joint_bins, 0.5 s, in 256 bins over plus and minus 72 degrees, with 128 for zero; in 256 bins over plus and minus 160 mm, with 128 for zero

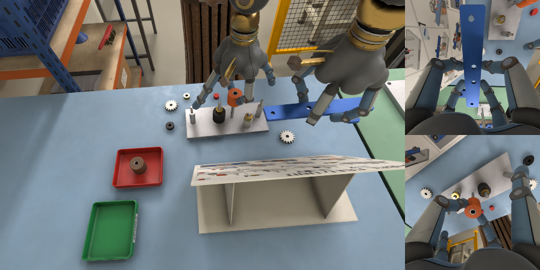R joints 54 41 -104 103 39 -91 -132, 545 -128 137, 0 0 -100, -99 -13 0, 36, tips 0 -27 179, 123 0 175, 0 28 179, -120 0 176. L joints 1 30 -30 80 15 -106 68, 699 25 210, 0 0 -100, -79 -61 0, 55, tips 0 38 179, 37 -1 178, 1 -37 178, -37 1 178. Torso joints 662. Base. Camera 961 -308 630, -52 9 -85, 22 97 -3

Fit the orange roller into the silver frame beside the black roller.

127 126 125 121 126 135 126 28 128 128 128 128 128 128 128 128 128 128 128 128 128 128 128 128 128 128 128 52 128 128 128 128 128 128 128 128 128 128 128 128 128 128 128 128
